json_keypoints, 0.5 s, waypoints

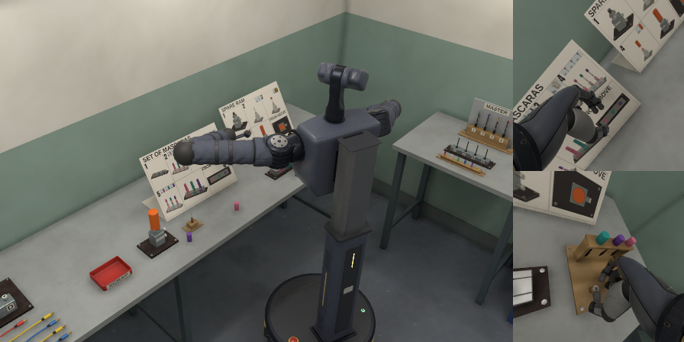R 545 -279 23, -4 2 -100, 92 -38 -4, 11, tips 18 29 106, 18 65 108, 6 43 74, -10 40 66, -22 39 60. L 468 280 169, 0 -1 -100, -100 0 0, 31, tips 15 -24 125, 24 -70 125, 7 -70 125, -10 -41 66, -22 -39 60. Base. Camera -1287 996 1494, 72 -36 -59, -45 -89 0
{"right": {"points": [549.5, -280.5, 142.4, 530.6, -272.7, 23.2, 559.0, -284.4, 21.9], "thumb": [17.5, 28.7, 106.2], "index": [17.8, 65.3, 108.1], "middle": [6.1, 43.4, 74.4], "ring": [-9.7, 40.2, 66.1], "little": [-21.7, 38.7, 59.7]}, "left": {"points": [468.3, 281.1, 289.4, 442.7, 280.3, 169.5, 493.5, 280.4, 169.4], "thumb": [15.2, -23.9, 124.7], "index": [23.9, -69.8, 125.5], "middle": [6.5, -69.6, 125.0], "ring": [-9.9, -40.6, 65.6], "little": [-21.5, -38.8, 59.8]}, "base": [0.0, 0.0, 0.000]}

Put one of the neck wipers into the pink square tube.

{"right": {"points": [549.0, -280.4, 138.9, 533.7, -273.9, 19.5, 555.3, -282.9, 18.6], "thumb": [17.5, 33.6, 106.2], "index": [17.8, 60.3, 108.1], "middle": [6.0, 42.8, 73.9], "ring": [-9.7, 40.3, 65.7], "little": [-21.5, 38.6, 59.7]}, "left": {"points": [468.3, 281.3, 289.5, 442.7, 280.4, 169.5, 493.5, 280.5, 169.4], "thumb": [14.5, -24.0, 124.7], "index": [23.9, -69.5, 125.5], "ring": [-9.9, -40.4, 65.0], "little": [-21.3, -38.7, 59.8]}, "base": [0.0, 0.0, 0.001]}
